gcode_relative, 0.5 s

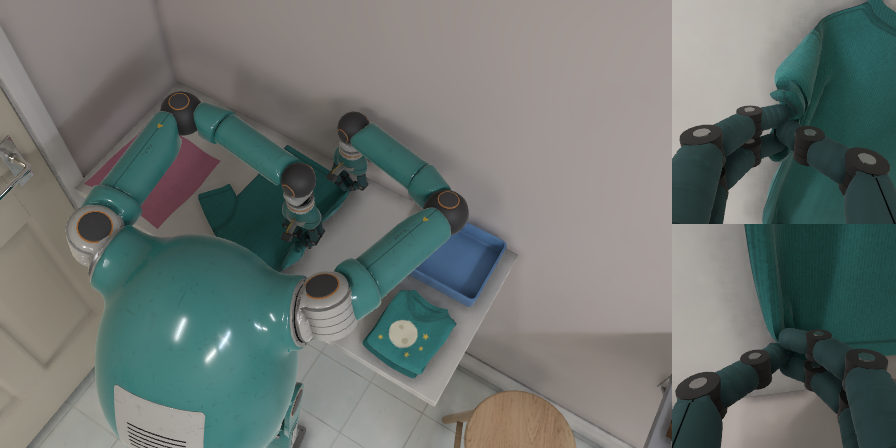R 524 -147 840, 1 2 -100, 33 94 3, 0, tips 0 -5 143, 12 5 144, -12 3 144. L 319 -98 886, -1 -1 -100, 16 99 -2, 0, tips 0 3 142, 12 -4 144, -12 -5 144. Base. Camera -416 -403 2280, 49 15 -86, 30 -95 1

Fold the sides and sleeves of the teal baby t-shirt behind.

T1 G91 G1 X2.3 Y5.1 Z3.0 A-2.1 B0.6 C0.0 S0.0
T2 G91 G1 X6.2 Y17.7 Z7.1 A-2.7 B1.0 C-4.4 S0.0
